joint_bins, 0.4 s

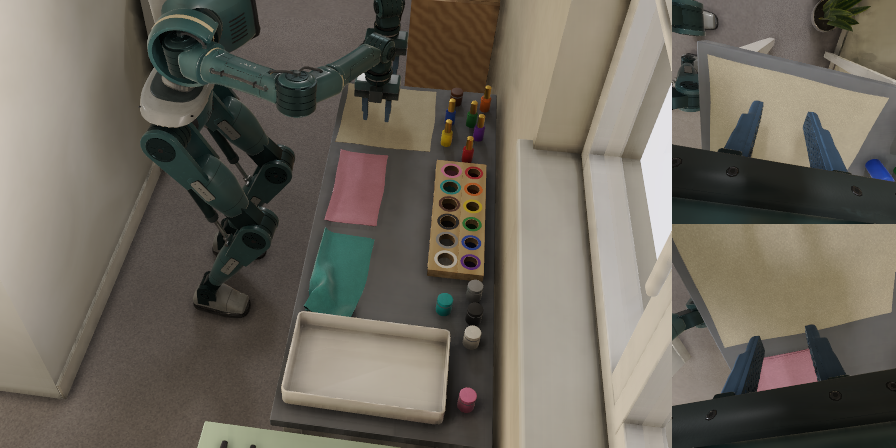R joints 94 27 -101 91 -87 81 -26, 485 -93 80, 1 0 -100, 100 0 1, 44. L joints 89 28 -95 91 89 -84 -26, 484 99 77, 0 0 -100, 100 1 0, 44. Torso joints 364. Base. Camera 629 -1644 1399, -11 66 -75, 99 16 0

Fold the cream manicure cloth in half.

115 119 124 103 122 119 113 103 117 119 124 105 121 136 116 101 128 128 128 128
